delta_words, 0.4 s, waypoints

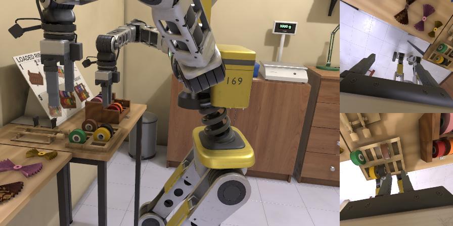R -212 328 1081, 0 100 1, 13 -1 99, 26. L -232 189 671, 0 100 0, -4 0 100, 110. Base. Camera 458, 2 31 95, 100 -6 0

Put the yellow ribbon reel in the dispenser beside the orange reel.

R down 25 near 90 tipaway 0 L away 1 B500500500
